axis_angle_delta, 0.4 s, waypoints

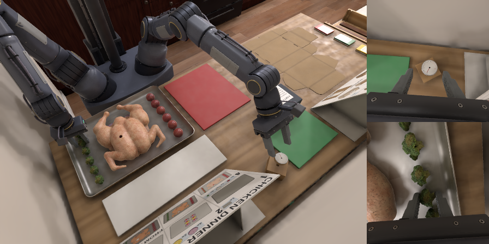R 296 -307 22, 0 1 -100, -18 -98 -1, 32. L 783 219 131, 56 1 -83, 2 -100 0, 60. Base. Camera 904 -173 742, -50 28 -82, 56 82 -7

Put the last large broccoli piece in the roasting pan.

right position: 0.0 0.0 -0.4; rotation: -0.75 -0.07 -0.66 0.2; gripper: 4.7
left position: 2.6 -0.5 0.1; rotation: -0.25 -0.96 0.13 0.8
base: 0.0 0.0 0.0
